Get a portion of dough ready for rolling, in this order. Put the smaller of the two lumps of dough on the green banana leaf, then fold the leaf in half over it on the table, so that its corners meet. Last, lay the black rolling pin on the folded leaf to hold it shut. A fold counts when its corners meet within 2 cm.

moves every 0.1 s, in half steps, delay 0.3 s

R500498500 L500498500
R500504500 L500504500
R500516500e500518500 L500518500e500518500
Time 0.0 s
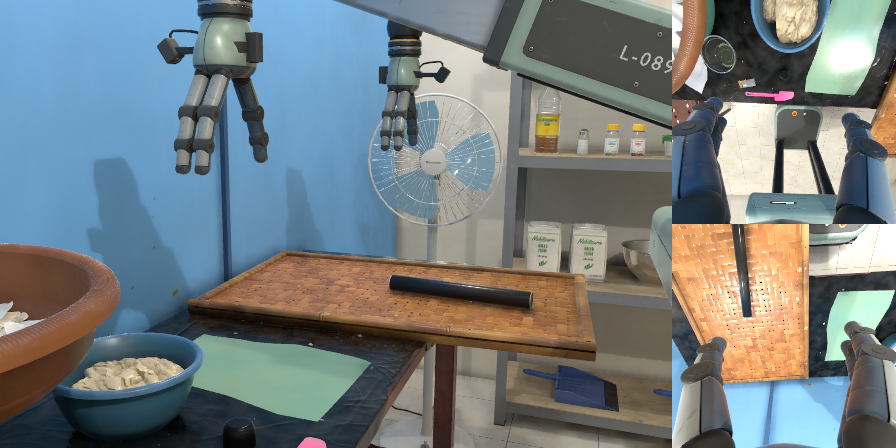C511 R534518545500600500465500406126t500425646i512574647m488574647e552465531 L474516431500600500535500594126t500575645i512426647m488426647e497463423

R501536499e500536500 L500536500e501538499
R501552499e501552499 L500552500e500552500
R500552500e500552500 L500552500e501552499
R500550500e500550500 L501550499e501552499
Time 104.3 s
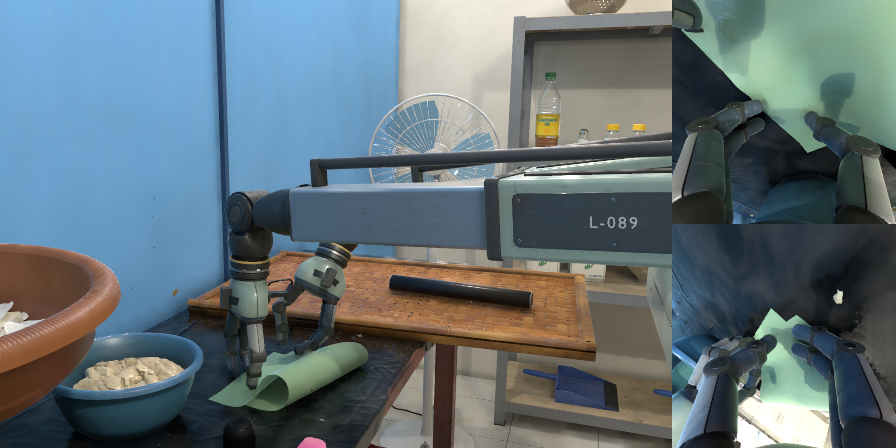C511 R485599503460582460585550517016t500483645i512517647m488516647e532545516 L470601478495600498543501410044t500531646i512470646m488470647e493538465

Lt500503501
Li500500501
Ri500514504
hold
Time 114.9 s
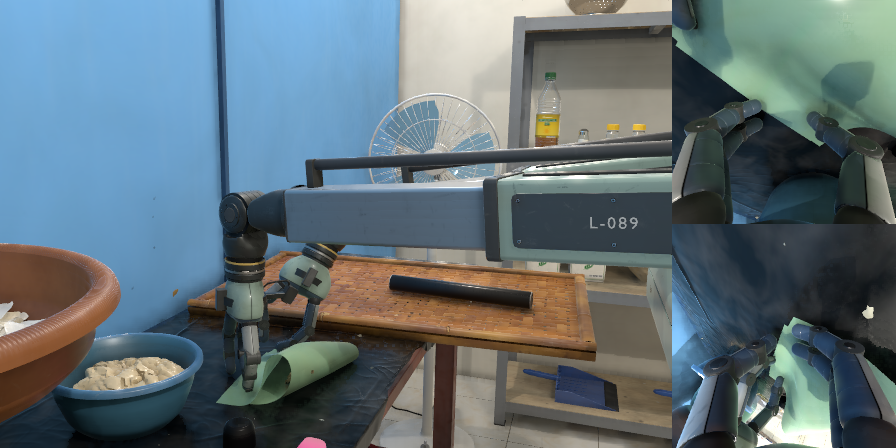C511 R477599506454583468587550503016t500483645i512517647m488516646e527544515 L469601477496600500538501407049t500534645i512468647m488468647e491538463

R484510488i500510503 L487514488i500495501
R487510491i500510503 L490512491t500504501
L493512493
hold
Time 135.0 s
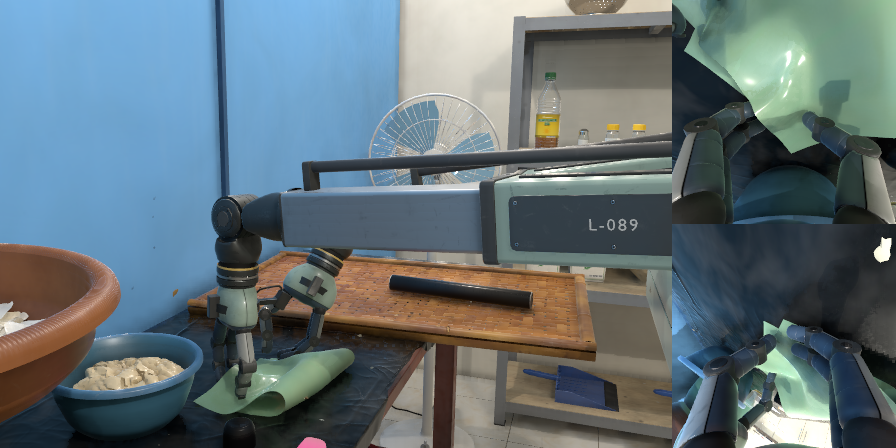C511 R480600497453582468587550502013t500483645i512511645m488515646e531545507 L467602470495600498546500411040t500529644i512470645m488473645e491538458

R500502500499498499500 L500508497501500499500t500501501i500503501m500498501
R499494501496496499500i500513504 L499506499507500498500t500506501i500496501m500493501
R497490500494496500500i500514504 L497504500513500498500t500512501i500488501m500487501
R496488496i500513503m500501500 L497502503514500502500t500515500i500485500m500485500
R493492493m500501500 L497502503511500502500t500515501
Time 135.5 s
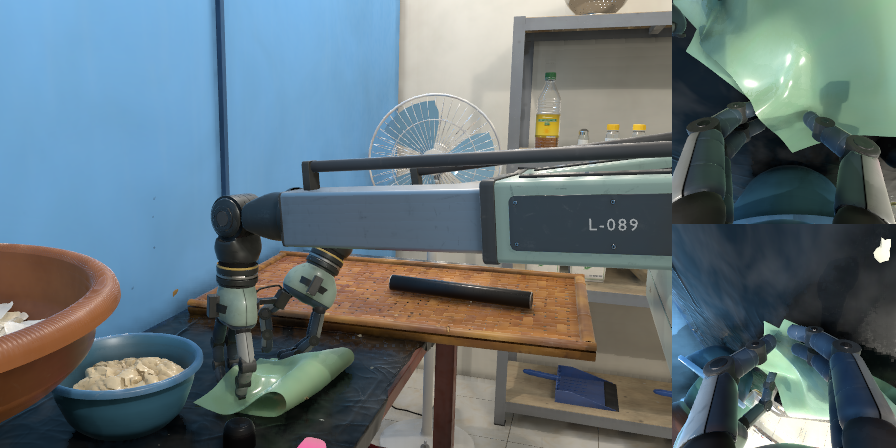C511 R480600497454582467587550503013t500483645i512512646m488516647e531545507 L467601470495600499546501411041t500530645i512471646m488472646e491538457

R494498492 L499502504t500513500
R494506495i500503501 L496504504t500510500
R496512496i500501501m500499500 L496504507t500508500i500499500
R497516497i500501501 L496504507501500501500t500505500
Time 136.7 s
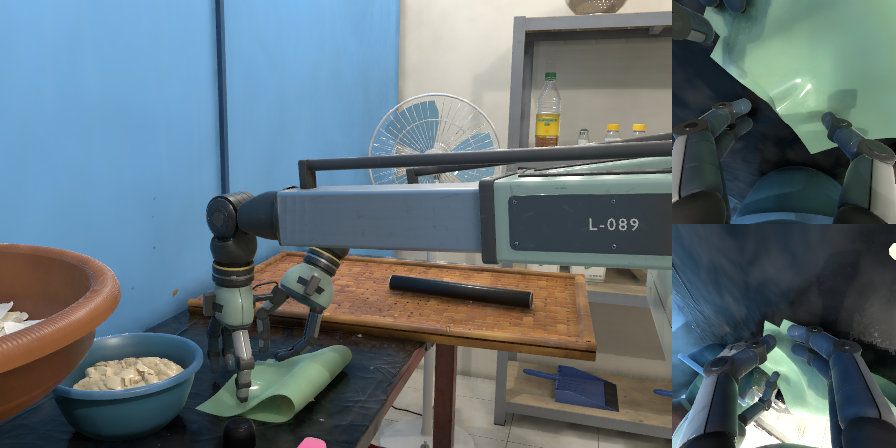C511 R479600496454582465587550503013t500483645i512511645m488515647e530546508 L465601472495600506546507411077t500551646i512456646m488456647e490537456

R502506510i500515505
Ri500517505 Lt500496500
Ri500518505
Ri500518505 Lt500498501
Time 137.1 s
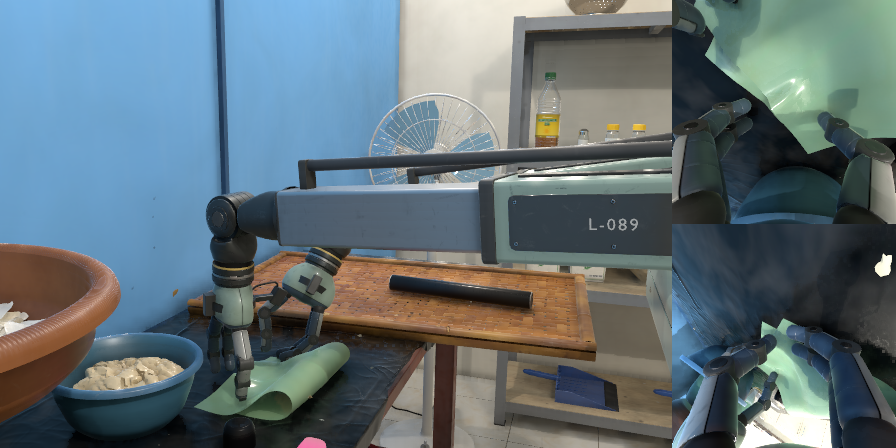C511 R479600498454582465586550503013t500483645i512511645m488516647e530546510 L465601472495600506546508411072t500546645i512456646m488456647e490537456

Ri500519505
Ri500520505
Ri500521505
Ri500521505 L501506501500506500500
Ri500522505 L504506504497516500500t500499500
Ri500522505 L509508505493524502500t500500501
R501508499i500523506 L507510507490522502500t500501500
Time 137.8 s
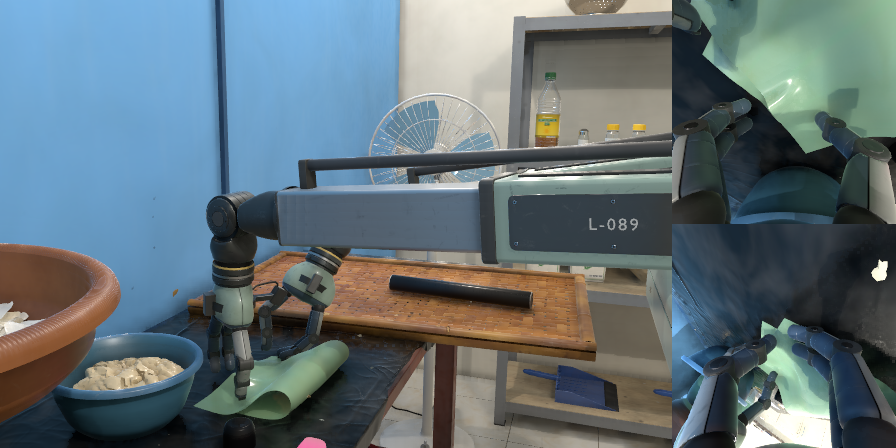C511 R479600499454582465586550503013t500483645i512512645m488516647e530546510 L465601472495600506546508411070t500544646i512456646m488456647e490537456

Ri500524506 L504512504490514502500
L500512503492508500500
R503510497i500524505 L501510501496506499500t500501500
R510510495i500524505 L503510500499510499500
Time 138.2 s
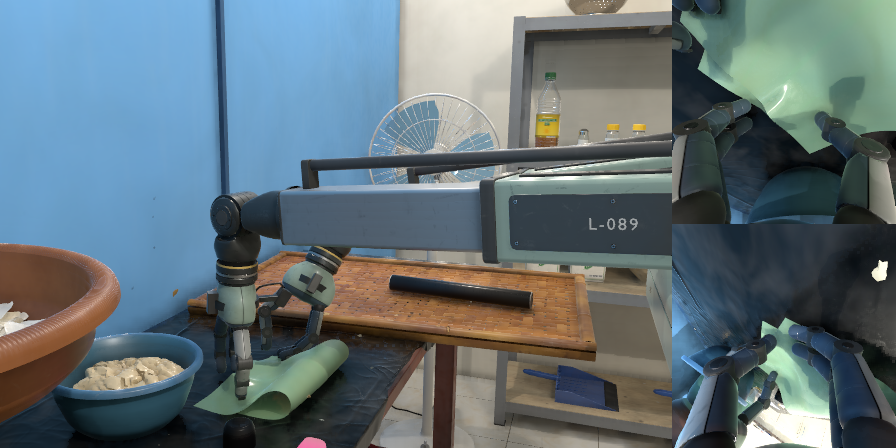C511 R480600499454582465586550503014t500483645i512513645m488516647e530545510 L467601473495600502535504407070t500543646i512456646m488456647e491538458

R518512492 L506510500499514499500t500501500
R529512488i500525505 L508510500500520500500i500500501
R532512486 L510510501500524500500t500502500
R532510486 L510510501499524499500
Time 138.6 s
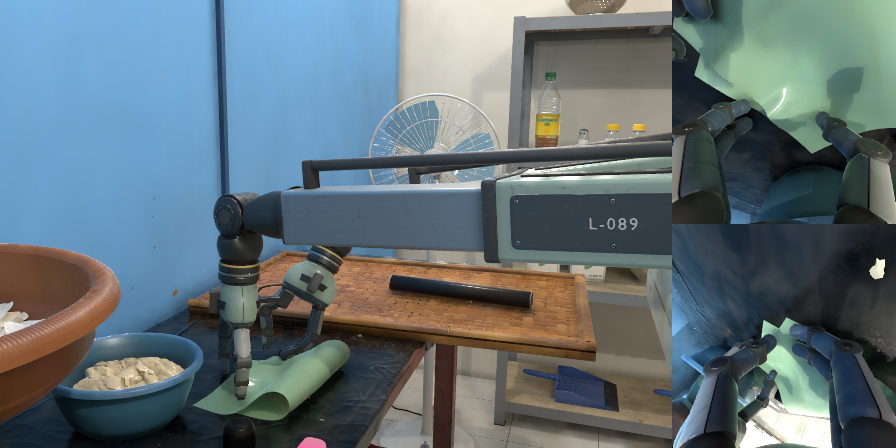C511 R480599499454582465586550503014t500483645i512514646m488516647e531545510 L467601474495600499530501405071t500544646i512456646m488456647e491538461

R522510487i500526505 L507506501501520499500i500501501
R512512492 L504500498507512498500
L500496497513502498500
Ri500527505 L496492496514492496500
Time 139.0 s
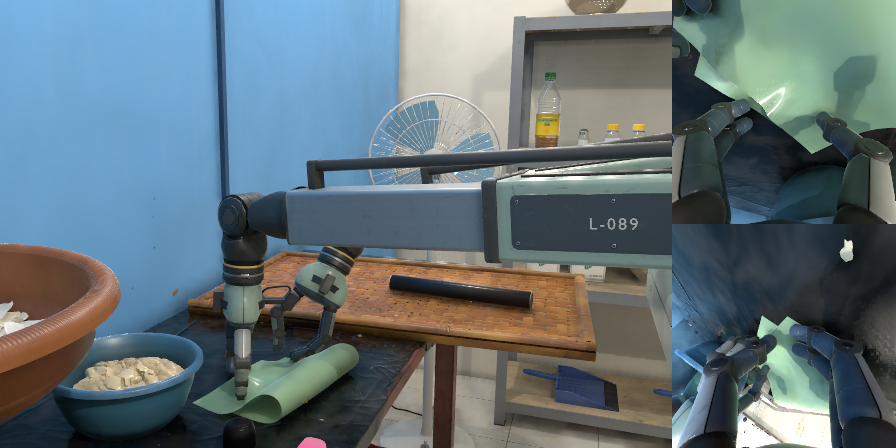C511 R485599497454582465586550503014t500483645i512514646m488516647e536545508 L468601474494600500518501402071t500544645i512455646m488456647e492538460

L496492496510488495500
R501512496 L497494495505486497500
R503512494i500528504 L500496494503486500500t500501500
R502512491 L501498490500482500500t500500501
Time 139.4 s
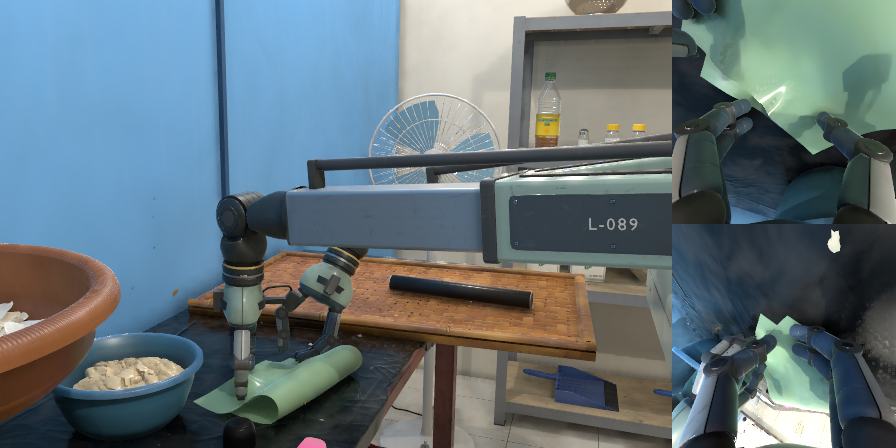C511 R487599496454582465586550503014t500483645i512514646m488516647e537545507 L469601474496600506515506401072t500545645i512456647m488456647e492537457

R504512490 L502498489500482500500t500499500
R504512490i500528505 L501500487500482500500t500499500
R502512491i500528505 L501500490500486500500
hold
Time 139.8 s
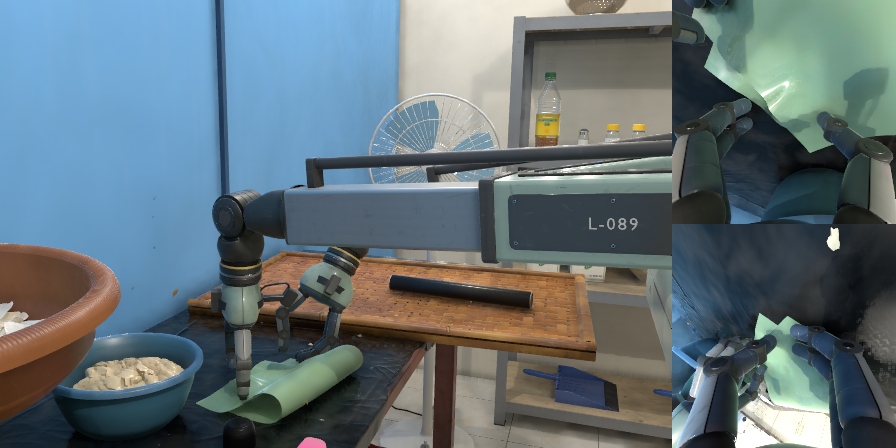C511 R487599496454582465586550503015t500483645i512515646m488516647e538545507 L469600473496600508524509403072t500546646i512456647m488456647e492537455

hold
Ri500528505
hold
hold
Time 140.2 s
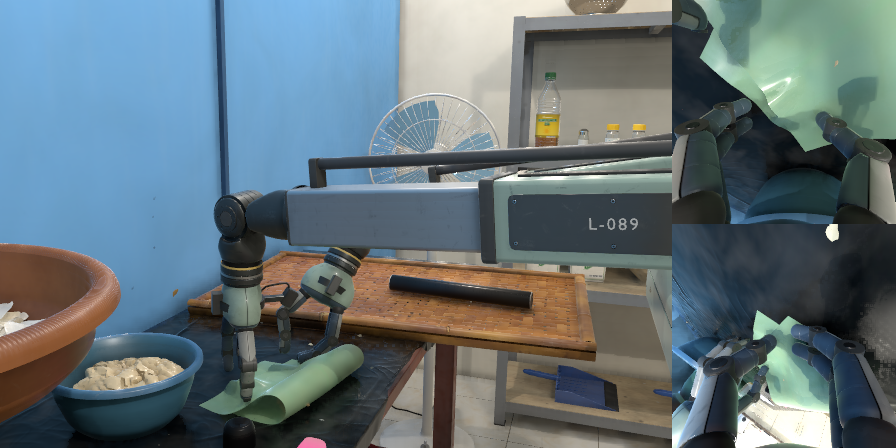C511 R487599495454582466586550503015t500483645i512516646m488516647e538545506 L469600471495600507533509406071t500545646i512456647m488456647e493537453

L499504501499498504500
L499506501498498509500
Ri500528505 L500508500495498509500
R500512497 L500508500493496507500
R500510497 L499510501492496503500t500501500
Ri500528505 L499512501492498500500
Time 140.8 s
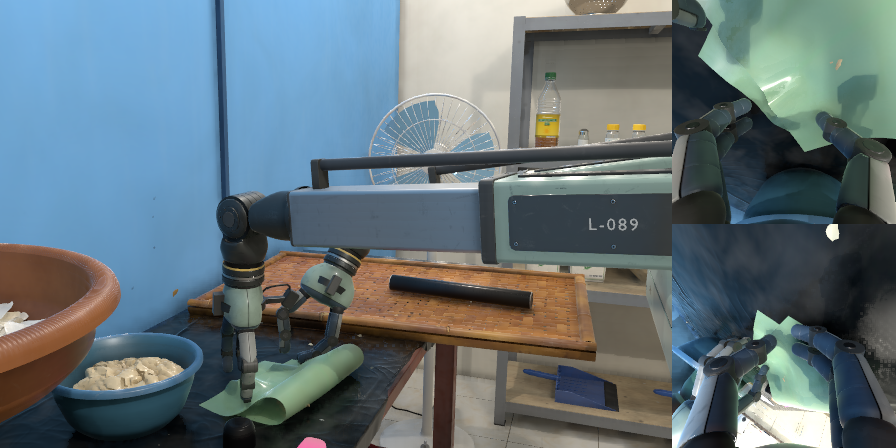C511 R487599495454582466586550503015t500483645i512516646m488516647e538545506 L469600471493600507534509406071t500545646i512456647m488456647e494537454

R500510497 L499512501493500499500
L499512501494500497500
hold
R496512499 L500510500499500499500t500502500
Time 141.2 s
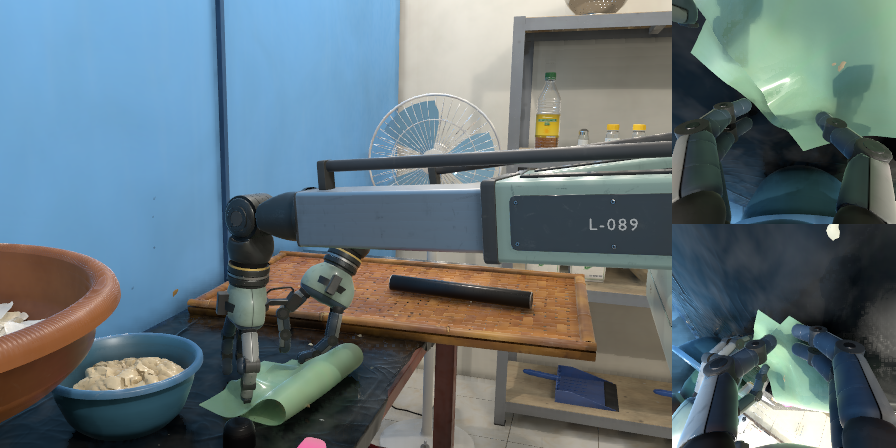C511 R487599495454582466586550503016t500483645i512517647m488516647e538545506 L469601471490600501535505406071t500544645i512456647m488456647e496538456

R494512500i500526504 Li500499500
R490512502
R486512504
R483514507i500523504
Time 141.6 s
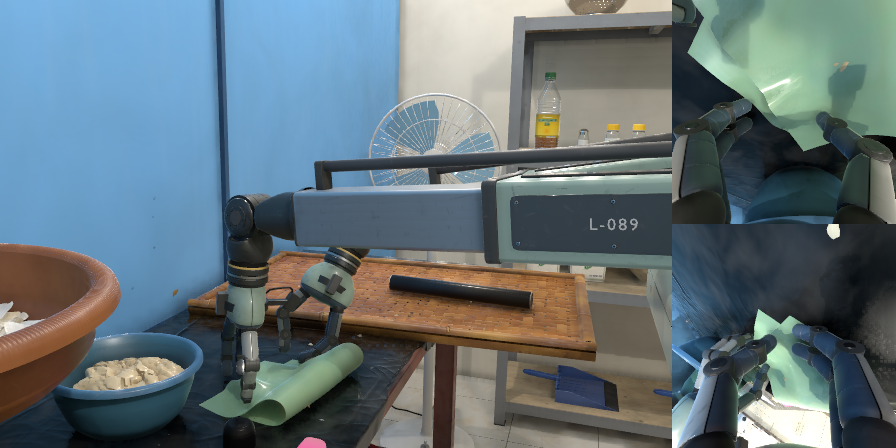C511 R487599494454582465586550503016t500483645i512517647m488516647e538544506 L469601471491600499535502406071t500545645i512457647m488456647e495538458

R482514505i500522504
R483514507i500521504
R485514505i500520504
R486514504i500519504 Lt500501501
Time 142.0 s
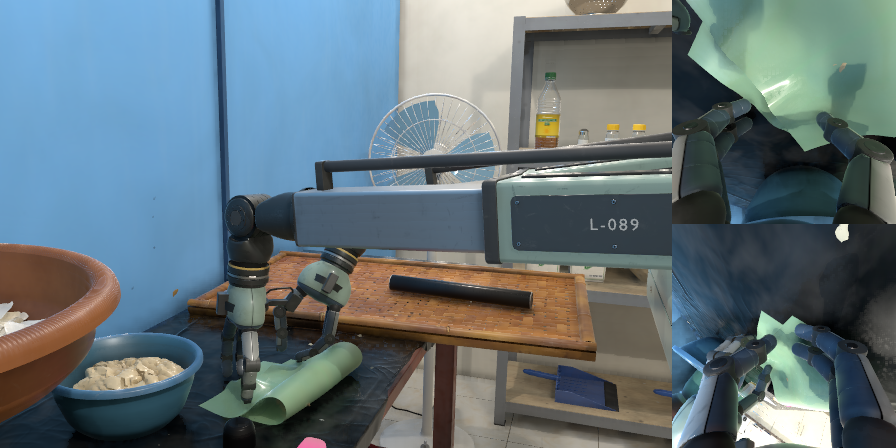C511 R486598495454582465587550503017t500483645i512520647m488516647e536544506 L469601471491600498535502406072t500545645i512456646m488456647e495538458

Ri500518504
hold
Ri500517504 Li500500501
Ri500516504
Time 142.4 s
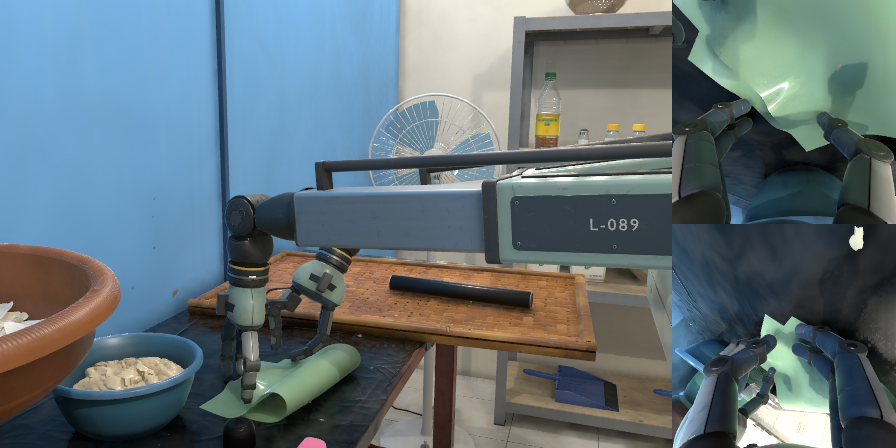C511 R484598496454582465587550503017t500483645i512520647m488516647e534544507 L469601471491600498535502406072t500545645i512456646m488456647e495538458

Ri500515504
Ri500515504
Ri500514504 L500510500499502499500t500501500
L499512501496502499500
R496512502i500514504
R493512502 L500512500494500497500
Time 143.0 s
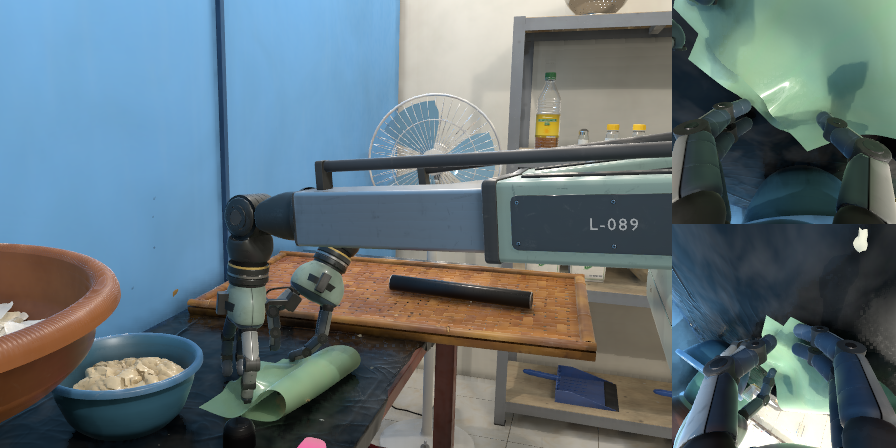C511 R483599496454582465587550503017t500483645i512518647m488516647e534544507 L469601471491600498535502406072t500545646i512456647m488456647e495538458

R490510502i500514504 Li500499501
R489510503
R486510504i500514504 Lt500499500
R483510504
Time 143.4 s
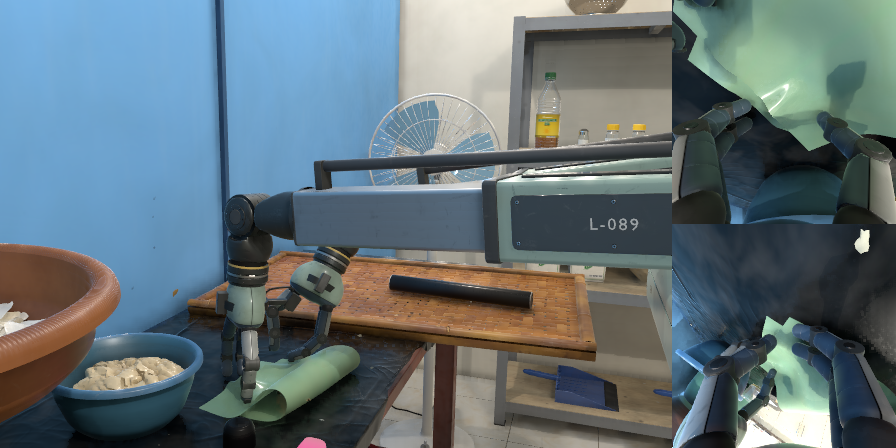C511 R483599496454582465587550503016t500483645i512517647m488516647e533545507 L469601471492600497535500406072t500546646i512456646m488456647e495538459

R483510504
R486510504i500513503
R489510503
R490510502
